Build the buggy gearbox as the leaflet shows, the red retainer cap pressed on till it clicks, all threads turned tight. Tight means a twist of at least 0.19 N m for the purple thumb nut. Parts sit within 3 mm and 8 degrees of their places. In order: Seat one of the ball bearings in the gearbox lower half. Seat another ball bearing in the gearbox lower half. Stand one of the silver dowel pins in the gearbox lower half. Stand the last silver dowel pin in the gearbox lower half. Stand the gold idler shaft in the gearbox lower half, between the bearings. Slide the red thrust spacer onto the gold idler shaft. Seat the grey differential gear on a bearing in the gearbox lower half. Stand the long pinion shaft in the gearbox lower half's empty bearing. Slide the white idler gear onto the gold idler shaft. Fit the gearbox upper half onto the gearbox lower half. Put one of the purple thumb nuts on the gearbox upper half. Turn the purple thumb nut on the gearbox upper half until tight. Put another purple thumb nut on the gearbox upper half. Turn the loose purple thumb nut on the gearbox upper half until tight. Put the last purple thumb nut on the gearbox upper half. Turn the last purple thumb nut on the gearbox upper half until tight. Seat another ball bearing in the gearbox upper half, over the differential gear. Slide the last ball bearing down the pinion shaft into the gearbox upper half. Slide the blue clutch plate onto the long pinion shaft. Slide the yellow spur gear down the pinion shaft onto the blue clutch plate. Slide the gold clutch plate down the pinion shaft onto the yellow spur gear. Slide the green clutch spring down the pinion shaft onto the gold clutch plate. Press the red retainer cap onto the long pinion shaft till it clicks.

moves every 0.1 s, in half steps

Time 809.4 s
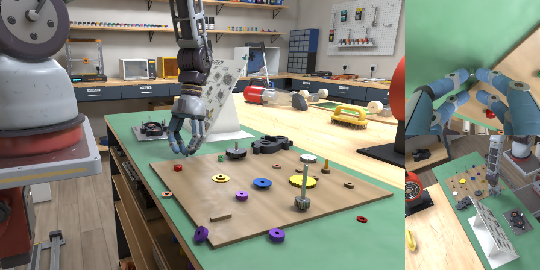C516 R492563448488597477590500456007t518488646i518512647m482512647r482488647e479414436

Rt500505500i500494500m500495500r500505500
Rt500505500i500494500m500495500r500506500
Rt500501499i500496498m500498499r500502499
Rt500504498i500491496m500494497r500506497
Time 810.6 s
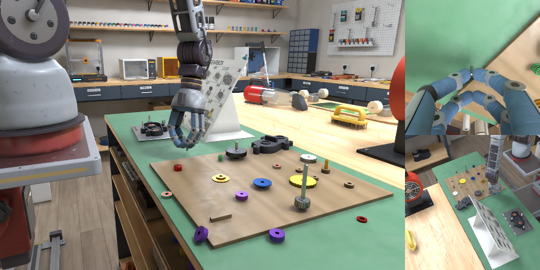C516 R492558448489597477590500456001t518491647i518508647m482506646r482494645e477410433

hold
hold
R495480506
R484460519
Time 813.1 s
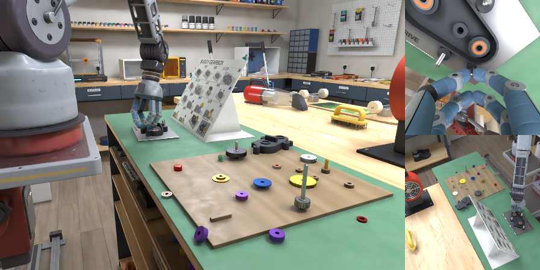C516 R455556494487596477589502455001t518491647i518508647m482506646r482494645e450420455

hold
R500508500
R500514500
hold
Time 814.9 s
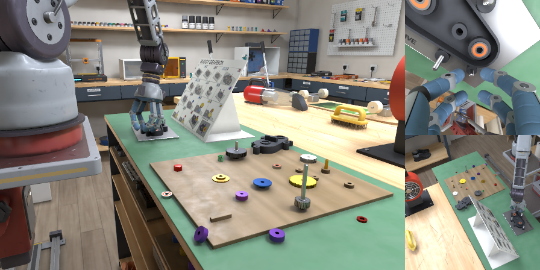C516 R455558494487596477589502455021t518482647i518519647m482515646r482485646e450421456

hold
Rm500501500r500499500
hold
Ri500499500
hold
R500488500500498500500
R500464500
R519442489500488500500
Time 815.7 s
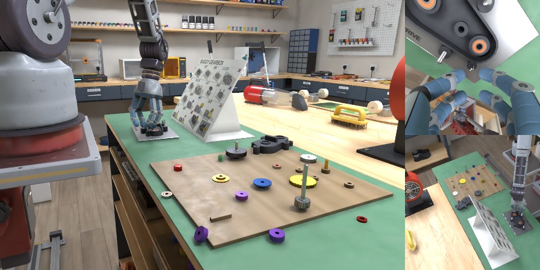C516 R456553494487596477590502457018t518483647i518517647m482517647r482483646e450419454

R549430468500472500500
R583436449500454500500
R608454432500440500500
R623474424500430500500
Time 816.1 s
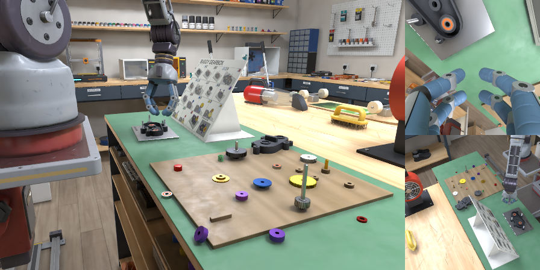C516 R474542483496597474600502491018t518483647i518517647m482517647r482483646e455409444

R629486422500422500500
R629494422499414497500
R631500423499410497500
R629500427501406498500
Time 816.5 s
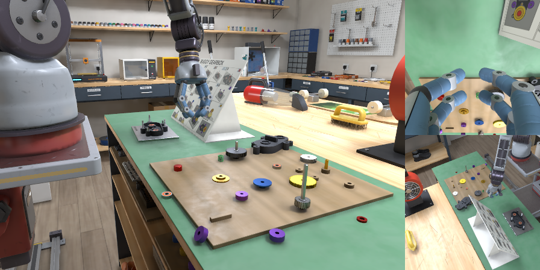C516 R502541467512597477586502550018t518483647i518517647m482517647r482483646e464405434

R630500430501402498500
R625500430501400498500
R624502433501400498500
R612502439501410498500
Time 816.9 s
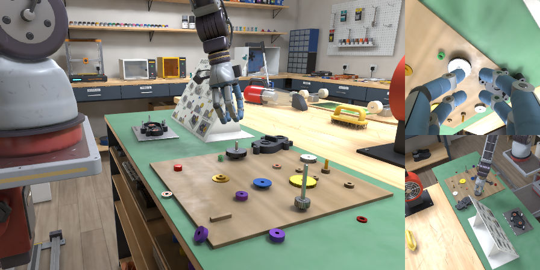C516 R528541452524597491533501594018t518483647i518517647m482517647r482483646e475402422

R594500448501424498500
R581500457501436498500
R575500461501442498500
R569500462501448498500
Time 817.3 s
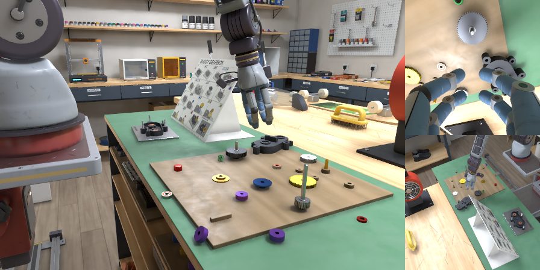C516 R543541445526597502492500600018t518483647i518517647m482517647r482483646e484402413

R562500463501454498500
R559500464501456498500
R561500465500456500500
R566502461500454500500
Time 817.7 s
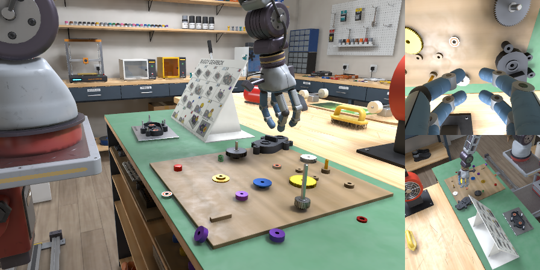C516 R558541436523597511457500590018t518483647i518517647m482517647r482483646e492404405

R569506458500454500500
R570506456500454500500
R578512453500452500500
R586520446501452498500
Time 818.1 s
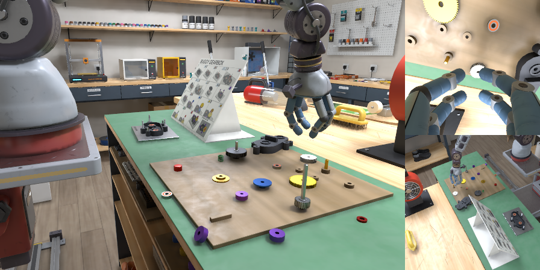C516 R574543427518597518430499571018t518483647i518517647m482517647r482483646e502410398

R574528453501462498500
R546532469500474500500
R521524488498486499500
R507512495
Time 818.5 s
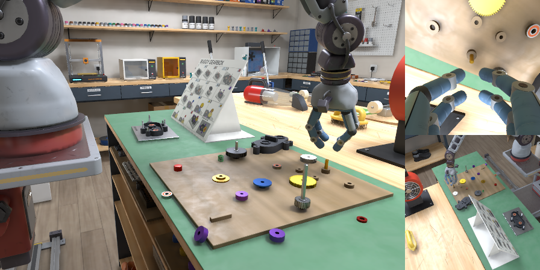C516 R582548421515597521419500558018t518483647i518517647m482517647r482483646e511418393

hold
hold
R499510502
R500524500
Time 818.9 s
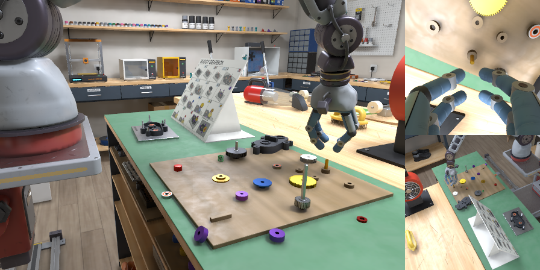C516 R582550421515597521419500558018t518483647i518517647m482517647r482483646e511418393

R500536500
R500540500
R500534500
R498526499
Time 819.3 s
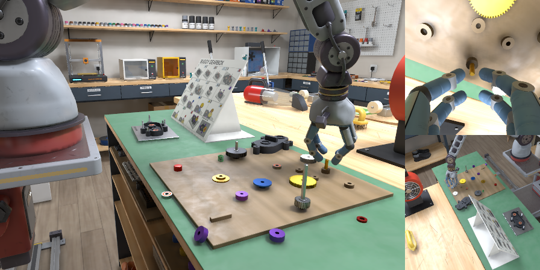C516 R582557421515597521419500558018t518483647i518517647m482517647r482483646e514423394

R498512499
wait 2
Rt500503500i500498500m500498500r500501500
Rt500506500i500494500m500495500r500505500
Rt500506500
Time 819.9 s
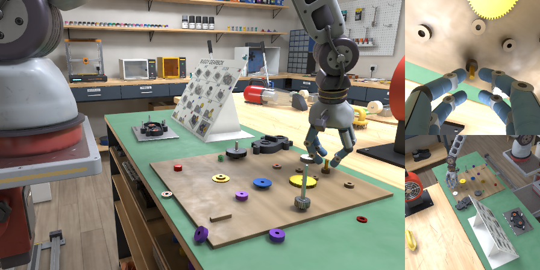C516 R582558421515597521419500558014t518485647i518515647m482515647r482484646e515424394

Rt500506500i500494500m500495500r500505500
Rt500506500i500494500m500495500r500505500
Rt500506500i500494500m500495500r500505500
Rt500500499i500499499m500495500r500505500
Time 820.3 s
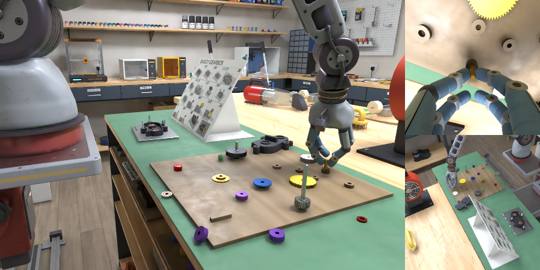C516 R582558421515597521419500559004t518491648i518511648m482509647r482490647e515424394

Rm500495500r500505500
Rt500506498i500493497m500497499r500502499
Rt500510497i500488496m500493496r500507496
Rt500513496i500483494m500488494r500511494
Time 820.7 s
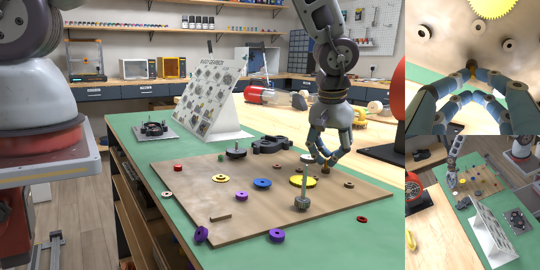C516 R582558421515597521419500558003t518491647i518511647m482506646r482493646e515424394

Rt500512495i500482493m500488494r500512494
hold
R502494501
R502484501
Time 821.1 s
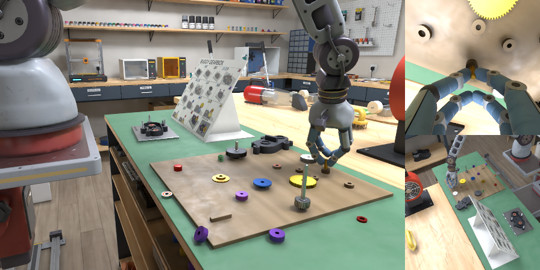C516 R582558421515597521419500558002t518492647i518510648m482505646r482494646e515424394

R500476500
R500474500
R500484500
R500494500
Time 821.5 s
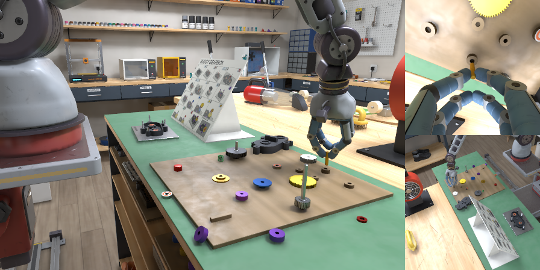C516 R582553421515597521419500559002t518492647i518510648m482505646r482494646e513421394

hold
hold
R489482508
R475466519500498500500
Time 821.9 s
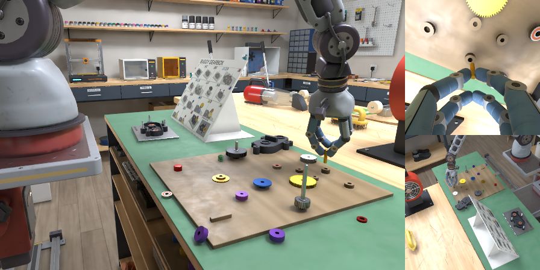C516 R581552421515597521419500559002t518492647i518510648m482505646r482494646e512420394

R446460543500494500500
R420470564502492501500
R397478579502492501500
R390488585501490503500
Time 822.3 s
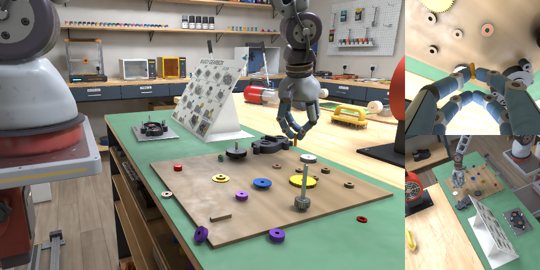C516 R563545436514596522416500554002t518492647i518510648m482505646r482494646e502411400

R386494589499488502500
R387496587499488502500
R387498587501488503500
R387500587502486501500
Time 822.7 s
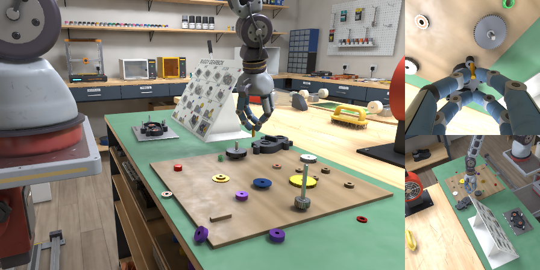C516 R539545455511597523411499546002t518492647i518510648m482505646r482494646e490405410

R386500589502484501500
R386500589501486503500
R388500588501486503500
R388498588501486503500
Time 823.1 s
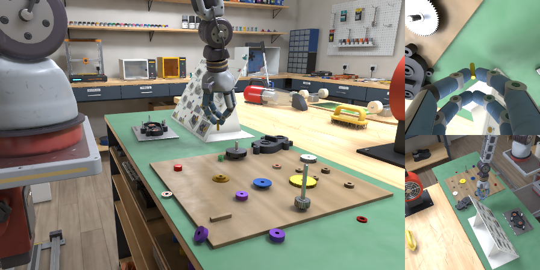C516 R515545473508597525407498537002t518492647i518510648m482505646r482494646e478403422

R388498588501486503500
R386500589501486503500
R386500589502486501500
R387500590502486501500
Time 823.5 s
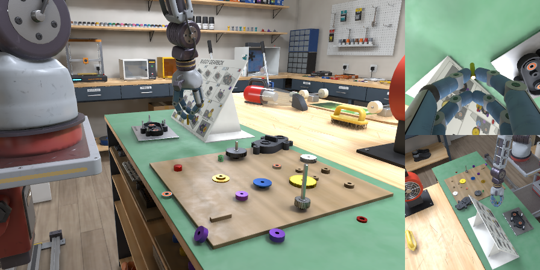C516 R491545492505597526404498527002t518492647i518510648m482505646r482494646e465403432

R387502590501488503500
R388508588501488503500
R395516580501490503500
R408522571502492501500
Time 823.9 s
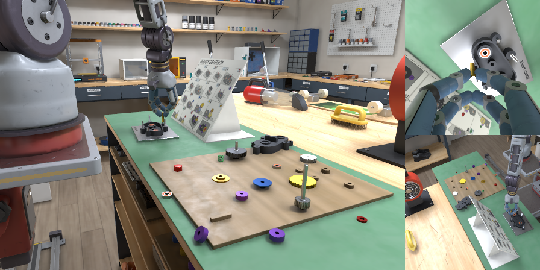C516 R471546508502597526402497521002t518492647i518510648m482505646r482494646e453407442

R435530551
R463534531502498501500
R487524514501498503500
hold
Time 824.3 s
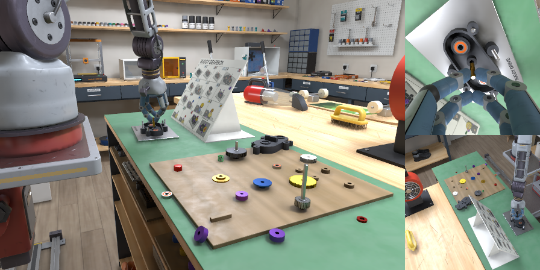C516 R461553516501597526402496518002t518492647i518510648m482505646r482494646e448413449

hold
hold
R500504500
R498510499
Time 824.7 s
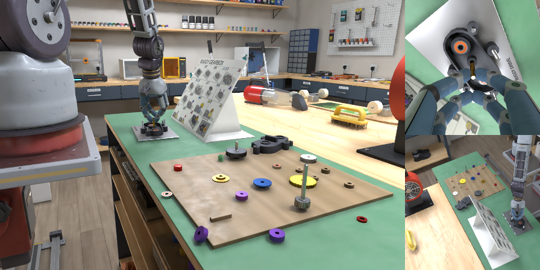C516 R461553516501596526402496518002t518492647i518510648m482505646r482494646e449413449

R500512500
R500512500
hold
hold
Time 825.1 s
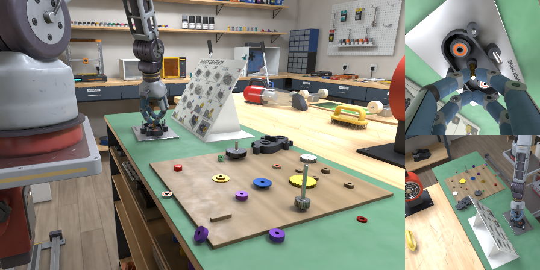C516 R461555516501596526402496518002t518492647i518510648m482505646r482494646e449414451

hold
hold
R500508500
R500514500
R500512500
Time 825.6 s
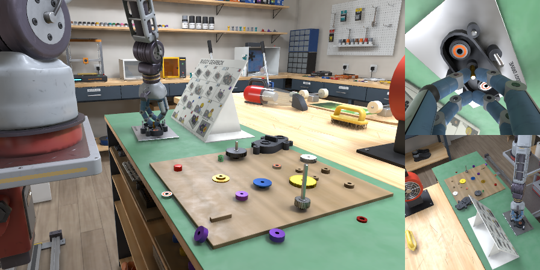C516 R461557516501596526402496518002t518492647i518510648m482505646r482494646e449415451

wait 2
Rt500509496i500487494m500492496r500508496
Rt500503499i500495499m500497499r500503499
Rt500499500i500501500m500501500r500499500
hold
Rt500499500m500501500r500499500
Ri500501500
Rt500497500i500503500m500503500r500497500
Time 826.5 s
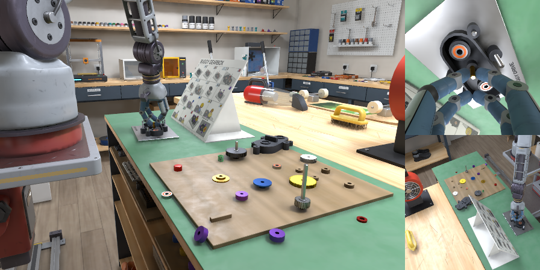C516 R461557516501596526402496518007t518490648i518513648m482507646r482492646e449415452

Rt500493499i500506499m500506500r500493500
Ri500505499m500508500r500493500
Rt500496499i500502499
Rt500500499
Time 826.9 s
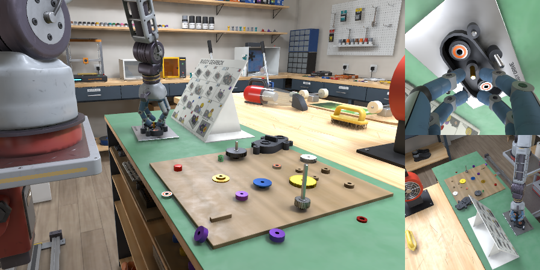C516 R461557516501596526402496518017t518483647i518517647m482515646r482485646e449416452

Rt500501500
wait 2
Ri500499500
hold
R500498500
R500486500
R500474500
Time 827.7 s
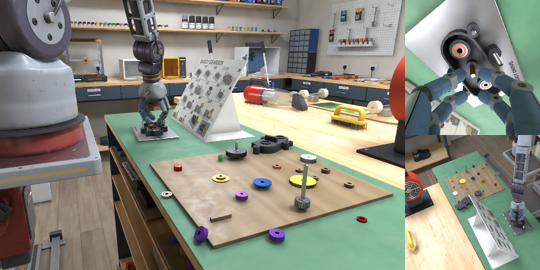C516 R461555516501596527402496518016t518484647i518516647m482515646r482485646e449415451

R500466500
R500466500
R500476500
hold
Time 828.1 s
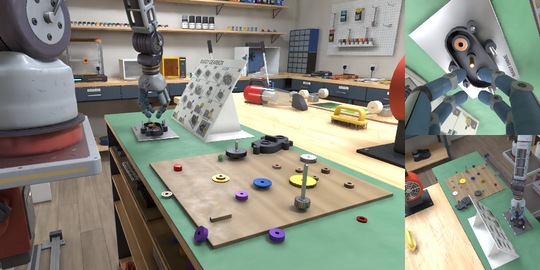C516 R461549516501596527402496518016t518484647i518516647m482515646r482485646e448411447

R500500500
hold
Rt500499500m500501501r500499501
Rt500491502i500508502m500509503r500491503
Rt500474505i500527505m500527505r500473506
Rt500454503i500546503m500544503r500456503
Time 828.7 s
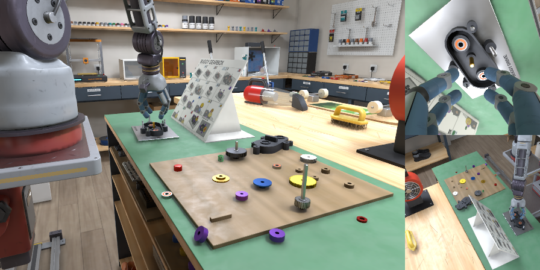C516 R461549516501596526402496518049t518467651i518532651m482532651r482468651e448411447

Rt500453497i500548497m500547497r500453497
Ri500534495m500534495r500466495
Rt500485495i500517495r500482495
hold
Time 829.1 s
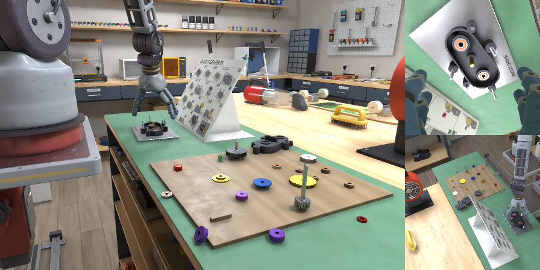C516 R461549516501596526402496518126t518427647i518572648m482572648r482428648e448411447

Rt500498500
hold
R501496498t500506501i500499500m500499500r500502500
R505478494500504500500t500511500i500495500m500495499r500505500
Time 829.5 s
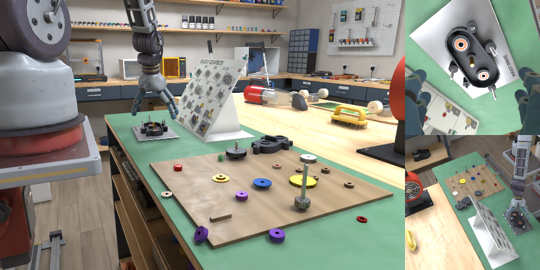C516 R461549515501596526402496518126t518429647i518573647m482573647r482428647e448411447

R511458486500508500500t500511500i500492500m500492500r500508500
R535446459501514498500t500509499i500490500m500490499r500510500
R559450429500522500500t500507500i500490500m500490500r500511500
R580462403500530500500t500506500i500489500m500490500r500511500
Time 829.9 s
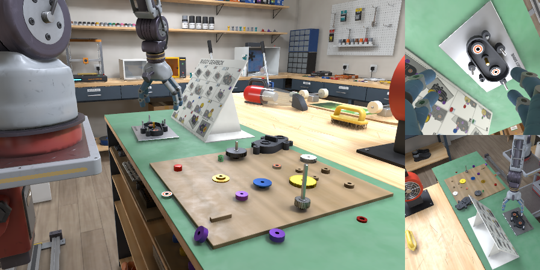C516 R470538505504596527405496531103t518441647i518561647m482560647r482440647e450402438

R589476394498536499500t500505500i500489500m500490500r500511500
R593486387498540499500t500505500i500489500m500489500r500511500
R593494385498542499500t500505500i500489500m500489500r500511500
R593498385498546499500t500506500i500489496m500489496r500511495
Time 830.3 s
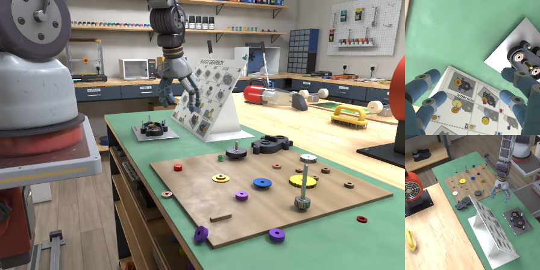C516 R490536481512596524418496556083t518448647i518547647m482547647r482454647e457395424

R595500386498548499500t500507499i500489491m500489491r500511490
R596500384498550499500t500508498i500489487m500489487r500511486
R594502383498552499500t500509495i500490488m500490488r500510489
R594500383496554498500t500509492i500490492m500490492r500510493
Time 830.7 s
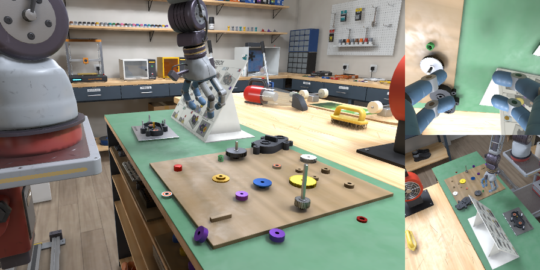C516 R509536457519596518443496582057t518459643i518532633m482532633r482468632e465393413

R596500384496556498500t500509489i500490496m500490496r500510497
R597500383498556499500t500509489i500490499m500490499r500506499
R595498382498556499500t500510493i500495500m500495500r500505500
R595498382496556498500t500508496i500495500m500495500r500505500
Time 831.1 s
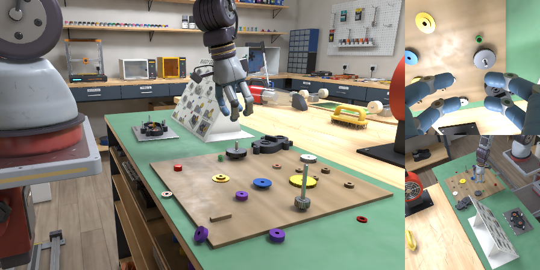C516 R529536431525597508480497598036t518471631i518523631m482523631r482477631e474393403

R594498383496556498500t500507499
R594498383498556499500t500505500i500497500m500497500r500503500
R594498383498554499500t500506500
R594500383496552498500t500502499i500498499m500498499r500502499
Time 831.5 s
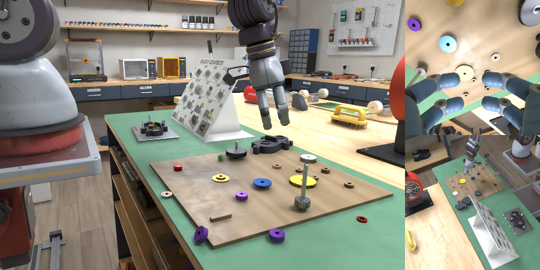C516 R548536406525597497519498598025t518478631i518520631m482520631r482480631e483395393

R594502383496550500500t500504498i500494497m500494497r500506497
R592504384497548501500t500501500i500500499m500499500r500501500
R592512384498546499500t500501500i500499500m500499500r500501500
R588528387498542499500t500500501i500503502m500503502r500497502
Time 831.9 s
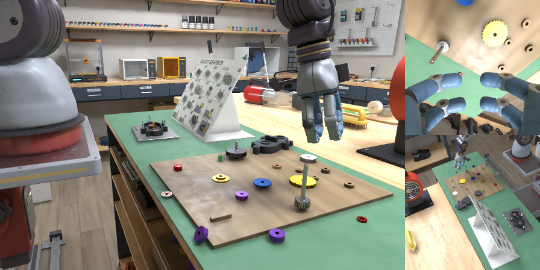C516 R566538382522597488551499586021t518480630i518518630m482517630r482483630e494400383

R585548394498538499500r500498501
R569570413498534499500
R551584436498528499500i500501500m500501500
R531580464498520499500
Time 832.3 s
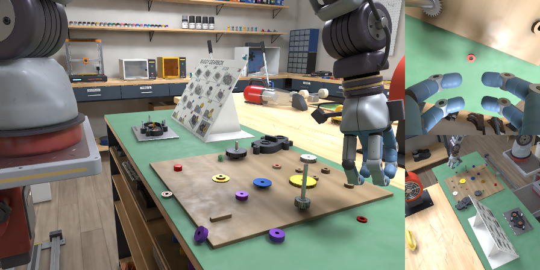C516 R579552365518597483569500572023t518480631i518519631m482519631r482481631e510414375

R515564483498512499500
R504536495
hold
hold
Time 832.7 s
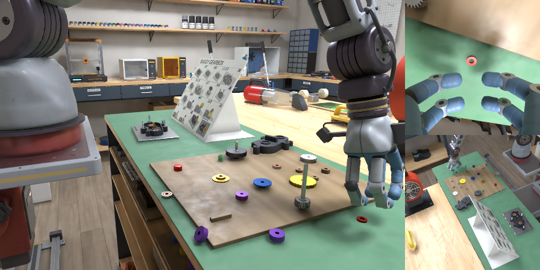C516 R580559363518597482571500570023t518480631i518520631m482519631r482481631e515420375

R501512503
R499524502
R499536502
R498538499
